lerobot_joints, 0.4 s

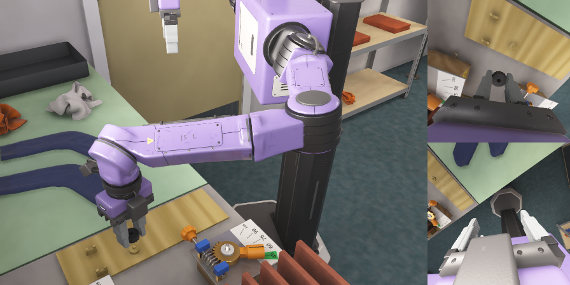R joints 135 8 81 94 102 105 -132, 352 70 364, 0 0 -100, 0 -100 0, 94. L joints 110 79 63 90 -56 -100 168, 484 500 135, 1 0 -100, -80 -61 -1, 30. Torso joints 731. Base. Camera 419 1063 749, -15 -80 -58, -98 18 0
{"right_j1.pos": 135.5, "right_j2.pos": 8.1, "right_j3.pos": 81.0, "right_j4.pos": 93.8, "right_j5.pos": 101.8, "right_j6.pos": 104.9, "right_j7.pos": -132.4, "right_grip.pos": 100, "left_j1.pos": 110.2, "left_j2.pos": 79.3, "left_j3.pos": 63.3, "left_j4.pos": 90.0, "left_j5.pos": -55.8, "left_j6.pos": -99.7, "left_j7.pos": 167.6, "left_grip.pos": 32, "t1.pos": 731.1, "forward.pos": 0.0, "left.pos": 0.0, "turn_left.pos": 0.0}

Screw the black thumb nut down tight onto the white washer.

{"right_j1.pos": 135.5, "right_j2.pos": 8.1, "right_j3.pos": 81.0, "right_j4.pos": 93.8, "right_j5.pos": 101.8, "right_j6.pos": 104.9, "right_j7.pos": -132.4, "right_grip.pos": 100, "left_j1.pos": 111.5, "left_j2.pos": 83.0, "left_j3.pos": 62.8, "left_j4.pos": 93.7, "left_j5.pos": -56.5, "left_j6.pos": -101.4, "left_j7.pos": 172.3, "left_grip.pos": 0, "t1.pos": 731.1, "forward.pos": 0.0, "left.pos": 0.0, "turn_left.pos": 0.0}
